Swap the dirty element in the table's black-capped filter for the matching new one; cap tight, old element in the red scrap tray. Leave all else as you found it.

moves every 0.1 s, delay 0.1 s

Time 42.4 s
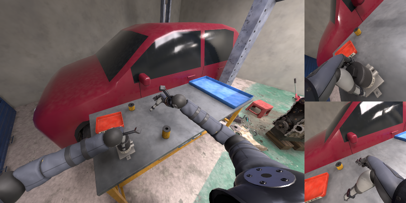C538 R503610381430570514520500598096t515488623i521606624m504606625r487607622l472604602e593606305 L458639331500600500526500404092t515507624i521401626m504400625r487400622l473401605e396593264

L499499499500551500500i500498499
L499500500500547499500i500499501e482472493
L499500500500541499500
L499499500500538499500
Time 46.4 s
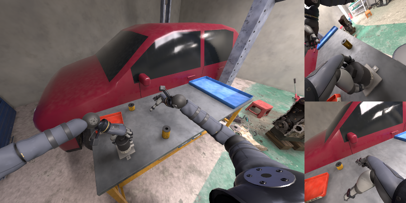C538 R503610382430570514520500598096t515488623i521606624m504606625r487607622l472604602e593606306 L458639330500600500406500465069t516493625i521409626m504408625r487415621l473416611e387577264

L500500500500465500500t501452487i499528497e494504491
L500500501500464500500e499524489
L500500501500461500500e506540489
L500500501500455501500t502453488e515545494
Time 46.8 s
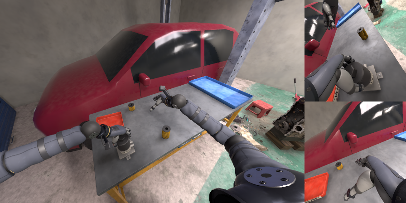C538 R503610381430570514520500598096t515488623i521606624m504606625r487607622l472604602e593606306 L458639330500600500437499423069t516493624i522410625m504408625r488415622l473416611e384579259

L499500502500450501500
L499500502500447500500t501456489i498527498l500497499
L499500502501450500500t500470496i498517500m500511499r500504500l499496499
L498500501500460501500t499493500i500504500m500502500r500501500l500499500
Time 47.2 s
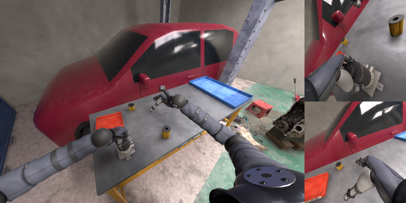C538 R503610381430570514520500598096t515488623i521606624m504606625r487607622l472604602e593606306 L458639331500600499503499400069t516493625i522410625m505408625r488415622l473416611e392595260

L498500501500472501500t500501500i500499500m500499500r500499500
L498500500500486501500t499502500i500497500m500497500r500497500l500499500
Lt499502500i500496500m500496500r500495500l500497499
Lt499504499i500494500m500494500r500494500l500495498
